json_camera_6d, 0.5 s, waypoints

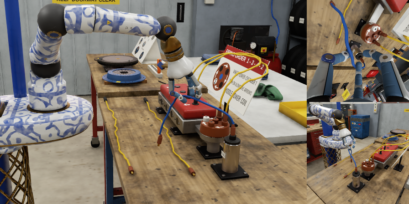R 125 -19 1222, 36 83 43, 91 -42 4, 31, tips 0 -23 146, 20 11 147, -20 15 147. Base. Camera 1437, 2 -95 -31
{"arm": {"position": [0.125, -0.019, 1.222], "rotation": [-0.214, -0.376, 0.902, 0.908, -0.416, 0.043], "gripper": 0.031, "thumb": [0.000, -0.023, 0.146], "index": [0.020, 0.011, 0.147], "middle": [-0.020, 0.015, 0.147]}, "base": [0.000, 0.000, 0.000]}

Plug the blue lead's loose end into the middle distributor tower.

{"arm": {"position": [0.117, -0.040, 1.217], "rotation": [-0.212, -0.379, 0.901, 0.911, -0.411, 0.041], "gripper": 0.030, "thumb": [0.000, -0.022, 0.146], "index": [0.020, 0.012, 0.147], "middle": [-0.020, 0.009, 0.146]}, "base": [0.000, 0.000, 0.000]}
